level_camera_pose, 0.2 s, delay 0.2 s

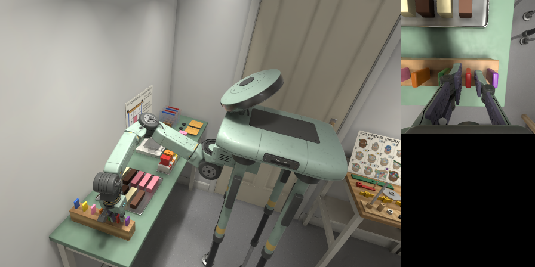R -222 844 628, 6 98 21, 97 0 -26, 22. Base. Camera 947, 8 53 85, 99 -14 0
R445711407506598521597500474022 B500500500

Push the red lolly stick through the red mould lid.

R445711407506598520597500474000
